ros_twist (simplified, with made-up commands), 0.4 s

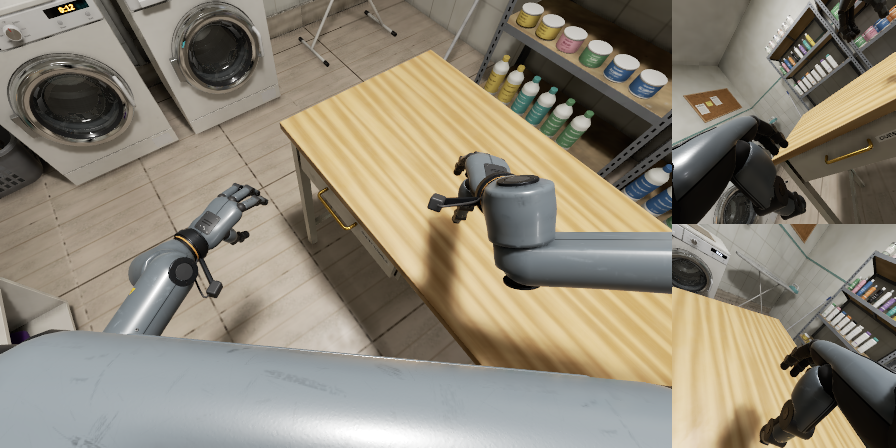R 463 -201 985, 17 -2 -98, 97 -17 17, 80, tips 16 -1 124, 28 95 125, 6 95 125, -17 95 121. L 438 218 874, 51 -25 -82, -74 35 -57, 69, tips 16 -4 124, 27 -90 125, 6 -90 125, -16 -90 121. Base. Head 5 62. Camera 113 4 1483, 47 4 -88, 9 -100 0

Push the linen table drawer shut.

right_twist: {linear: {x: 0.000, y: 0.000, z: 0.000}, angular: {x: 0.00, y: 0.00, z: 0.00}}
right_gripper: {position: 0.080}
right_thumb: {thumb_x: 0.000, thumb_y: 0.000, thumb_z: 0.000}
right_index: {index_x: 0.000, index_y: 0.000, index_z: 0.000}
right_middle: {middle_x: 0.000, middle_y: 0.000, middle_z: 0.000}
right_ring: {ring_x: 0.000, ring_y: 0.000, ring_z: 0.000}
left_twist: {linear: {x: 0.001, y: 0.001, z: 0.010}, angular: {x: 0.01, y: 0.01, z: 0.02}}
left_gripper: {position: 0.080}
left_thumb: {thumb_x: 0.000, thumb_y: 0.003, thumb_z: 0.000}
left_index: {index_x: 0.000, index_y: -0.003, index_z: 0.000}
left_middle: {middle_x: 0.000, middle_y: 0.000, middle_z: 0.000}
left_ring: {ring_x: 0.000, ring_y: -0.002, ring_z: 0.000}
cmd_vel: {linear: {x: 0.000, y: 0.000}, angular: {z: 0.000}}
head: {pan: 0.00, tilt: 0.00}
